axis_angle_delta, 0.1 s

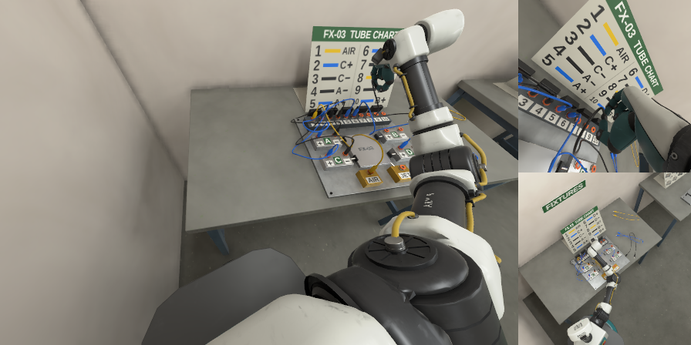R 467 -696 169, -11 -29 -95, 94 -35 0, 2, tips 18 34 107, 18 57 108, 7 45 63, -10 43 56, -22 42 50. Base. Head -27 48. Camera 142 -41 487, 46 -30 -84, -45 -89 7

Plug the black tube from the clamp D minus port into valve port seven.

position: -0.5 -0.5 -0.6; rotation: 0.88 -0.38 -0.29 14.9; gripper: 0.0; thumb: 0.0 0.8 -0.4; index: 0.2 -0.8 -0.5; middle: 0.0 0.0 0.0; ring: 0.0 -0.1 0.0; little: 0.1 -0.1 0.1
base: 0.0 0.0 0.0
